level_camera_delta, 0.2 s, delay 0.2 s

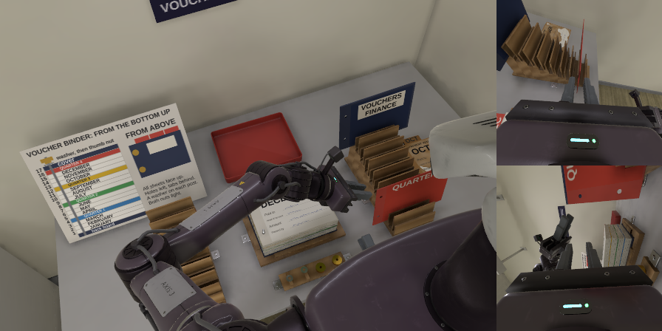R 201 901 395, -33 -24 91, -7 97 23, 25. L 203 845 498, 81 56 19, 34 -18 -92, 16. Base. Camera 1034, -7 82 57, 100 9 0

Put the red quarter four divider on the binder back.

R500500499500500500500 L506503501500501501500 B500500500
